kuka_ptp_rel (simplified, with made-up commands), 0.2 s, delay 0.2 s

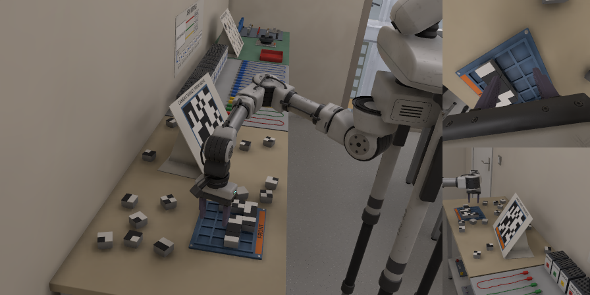R joints 36 98 -96 117 95 -82 6, 645 158 80, -1 -1 -100, 96 -29 -1, 60. Torso joints 682. Base. Camera 546 1118 818, 9 -88 -47, -99 -14 7

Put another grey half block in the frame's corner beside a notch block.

PTP_REL {A1 -1.55, A2 0.26, A3 -0.73, A4 -9.65, A5 1.63, A6 -0.47, A7 4.91}
SET_torso({t1 -1.2})
